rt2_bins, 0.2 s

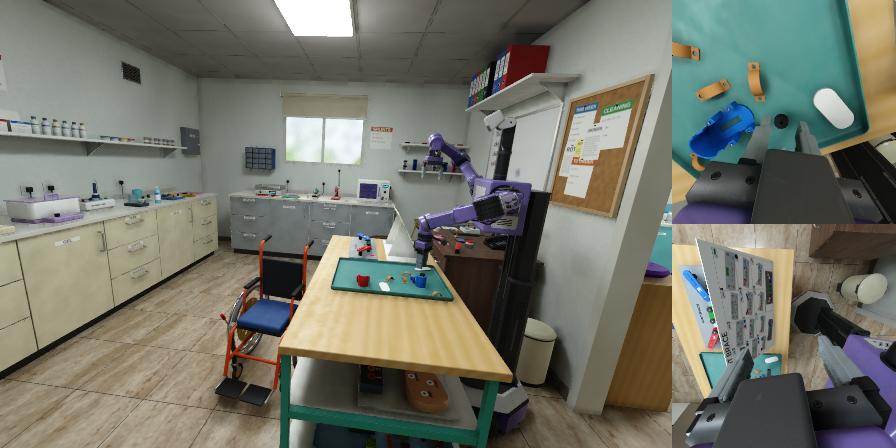R 360 -200 461, 0 0 -100, -94 -35 0, 94. L 392 246 60, 1 0 -100, -47 -88 0, 37. Base. Camera 504 1591 523, 23 -95 -22, -97 -24 5

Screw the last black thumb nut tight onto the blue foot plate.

0 128 128 128 128 128 128 0 127 129 128 129 128 132 155 128 128 128
